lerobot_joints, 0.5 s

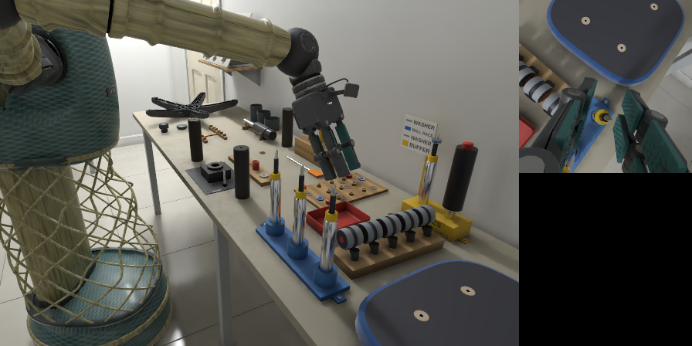R joints 123 55 48 93 79 66 76, 871 -502 289, 40 -29 -87, -60 -80 0, 31. Torso joints 601. Base. Camera 754 -1142 561, -6 91 -42, 100 6 0
{"j1.pos": 123.5, "j2.pos": 54.6, "j3.pos": 47.7, "j4.pos": 92.9, "j5.pos": 78.9, "j6.pos": 65.8, "j7.pos": 75.7, "grip.pos": 28, "t1.pos": 600.6, "forward.pos": 0.0, "left.pos": 0.0, "turn_left.pos": 0.0}

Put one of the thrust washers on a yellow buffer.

{"j1.pos": 119.2, "j2.pos": 47.6, "j3.pos": 50.6, "j4.pos": 92.9, "j5.pos": 80.5, "j6.pos": 62.3, "j7.pos": 73.9, "grip.pos": 25, "t1.pos": 599.5, "forward.pos": 0.0, "left.pos": 0.0, "turn_left.pos": 0.0}
